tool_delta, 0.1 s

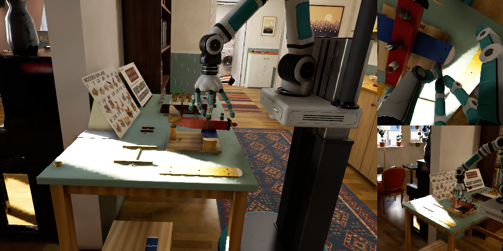R 85 288 953, 1 100 -2, -51 -1 -86, 6, tips 0 -11 146, 90 -29 145, 7 9 147, -7 8 146, -90 -29 144. Base. Camera 455, 1 34 94, 100 -4 0

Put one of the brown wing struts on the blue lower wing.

R503504516500501499494t500506496i500500500m496495497r504495497l500500500 B500500500
